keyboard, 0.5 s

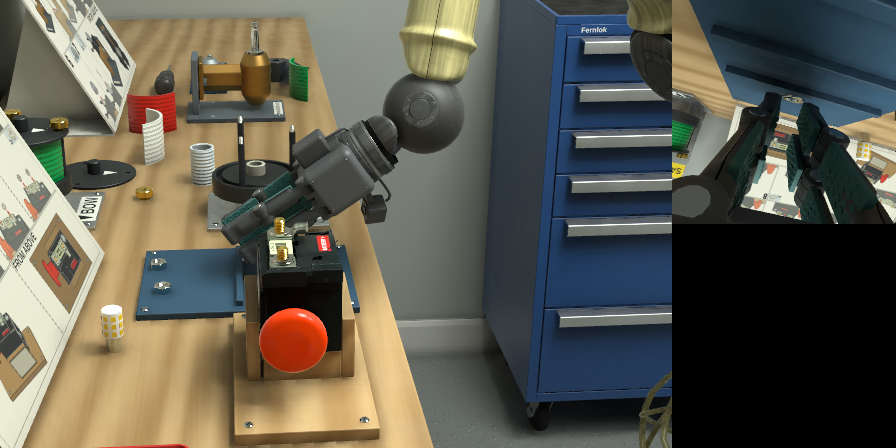R -94 470 1124, -82 57 -7, 8 0 -100, 18. Camera 525, 0 38 93, 100 0 0

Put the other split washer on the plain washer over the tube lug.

> d14 r90 s57 x2
